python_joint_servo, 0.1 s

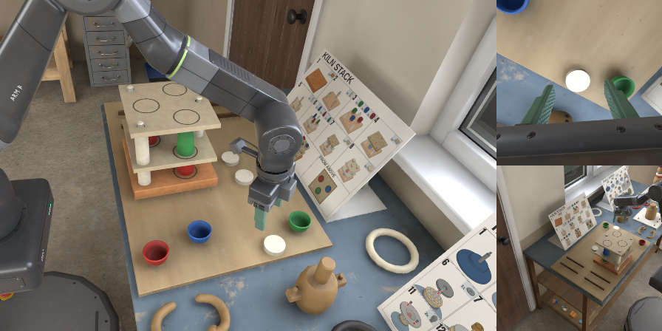R joints 6 46 73 3 55 37, 641 -120 115, 10 3 -99, 70 71 9, 65. Torso joints 445. Base. Camera 386 -615 724, 27 70 -66, 96 -25 13
arm.servo_j([0.109, 0.807, 1.266, 0.048, 0.966, 0.649])
arm.gripper.move(0.065)
torso.move(0.445)
base.move(0.000, 0.000, 0.000)

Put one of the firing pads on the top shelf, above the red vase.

arm.servo_j([0.122, 0.926, 1.151, 0.006, 1.033, 0.629])
